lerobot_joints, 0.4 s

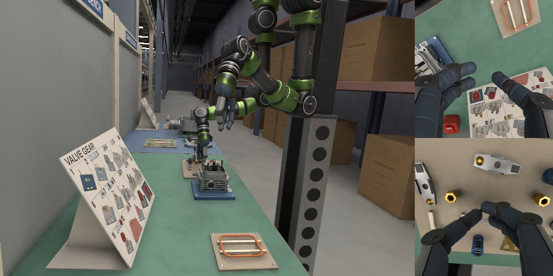R joints -1 -13 90 40 -86 75, 349 -146 52, 0 0 -100, 18 -98 0, 3, tips 0 -11 146, 12 5 145, -12 13 148. L joints 22 -13 136 -23 -90 -149, 359 381 320, 0 0 -100, 50 87 0, 20, tips 0 19 145, 12 -18 146, -12 -18 147. Torso joints 838. Base. Camera 517 1180 437, -14 -97 -19, -99 13 6
{"right_j1.pos": -0.9, "right_j2.pos": -12.7, "right_j3.pos": 90.3, "right_j4.pos": 39.6, "right_j5.pos": -86.4, "right_j6.pos": 74.7, "right_grip.pos": 2, "right_thumb_x.pos": 0.0, "right_thumb_y.pos": -10.8, "right_thumb_z.pos": 145.6, "right_index_x.pos": 11.5, "right_index_y.pos": 4.9, "right_index_z.pos": 144.9, "right_middle_x.pos": -11.5, "right_middle_y.pos": 13.0, "right_middle_z.pos": 147.6, "left_j1.pos": 22.0, "left_j2.pos": -12.7, "left_j3.pos": 136.3, "left_j4.pos": -23.4, "left_j5.pos": -89.8, "left_j6.pos": -149.1, "left_grip.pos": 16, "left_thumb_x.pos": 0.0, "left_thumb_y.pos": 19.1, "left_thumb_z.pos": 145.4, "left_index_x.pos": 11.5, "left_index_y.pos": -17.9, "left_index_z.pos": 146.3, "left_middle_x.pos": -11.5, "left_middle_y.pos": -18.2, "left_middle_z.pos": 146.7, "t1.pos": 838.2, "forward.pos": 0.0, "left.pos": 0.0, "turn_left.pos": 0.0}

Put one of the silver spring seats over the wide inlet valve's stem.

{"right_j1.pos": -9.9, "right_j2.pos": -12.1, "right_j3.pos": 95.6, "right_j4.pos": 39.9, "right_j5.pos": -89.7, "right_j6.pos": 79.7, "right_grip.pos": 0, "right_thumb_x.pos": 0.0, "right_thumb_y.pos": -5.4, "right_thumb_z.pos": 143.6, "right_index_x.pos": 11.5, "right_index_y.pos": 5.0, "right_index_z.pos": 144.8, "right_middle_x.pos": -11.5, "right_middle_y.pos": 5.7, "right_middle_z.pos": 144.8, "left_j1.pos": 22.0, "left_j2.pos": -12.7, "left_j3.pos": 136.2, "left_j4.pos": -23.4, "left_j5.pos": -89.7, "left_j6.pos": -149.1, "left_grip.pos": 16, "left_thumb_x.pos": 0.0, "left_thumb_y.pos": 18.8, "left_thumb_z.pos": 145.6, "left_index_x.pos": 11.5, "left_index_y.pos": -17.5, "left_index_z.pos": 146.4, "left_middle_x.pos": -11.5, "left_middle_y.pos": -18.1, "left_middle_z.pos": 146.7, "t1.pos": 838.2, "forward.pos": 0.1, "left.pos": 0.0, "turn_left.pos": 0.0}
